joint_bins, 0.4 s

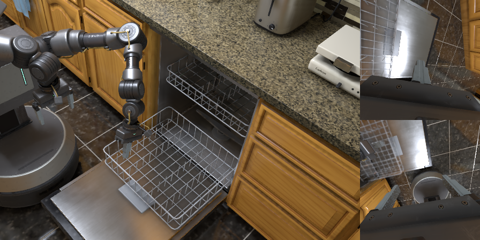R joints 155 -12 -133 87 -27 65 -157, 455 41 611, 0 0 -100, 0 -100 0, 110. L joints -67 143 52 97 -37 17 157, 607 221 354, 20 -40 -89, 0 -91 41, 0. Torso joints 267. Camera 1345 -335 1570, -44 52 -73, 71 70 8

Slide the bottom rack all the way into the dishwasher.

128 128 129 128 127 128 127 255 128 128 128 128 128 128 128 0 99
